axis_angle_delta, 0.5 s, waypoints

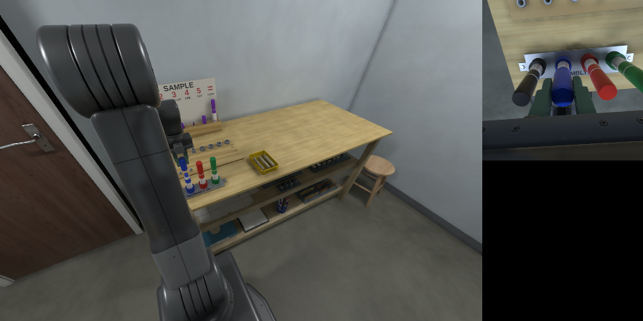R 507 -73 992, 0 0 -100, -2 -100 0, 26. Base. Camera -94 -39 1471, 68 -35 -65, -46 -89 0

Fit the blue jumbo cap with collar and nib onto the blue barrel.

position: -1.9 0.0 -0.1; rotation: 0.13 0.99 -0.01 0.3; gripper: 0.1
base: 0.0 0.0 0.0
